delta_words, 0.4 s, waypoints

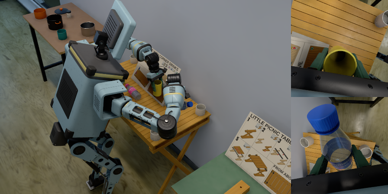R 192 1249 1440, 21 98 8, -57 18 -80, 56. L 73 1321 1712, 19 95 -23, -74 -1 -67, 56. Base. Camera 2251, -1 63 77, 100 1 0

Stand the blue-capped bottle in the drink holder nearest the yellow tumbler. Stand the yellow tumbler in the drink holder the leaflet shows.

R left 1 up 1 tipaway 0 close 10 L left 1 up 1 tipaway 0 close 10 B474486375
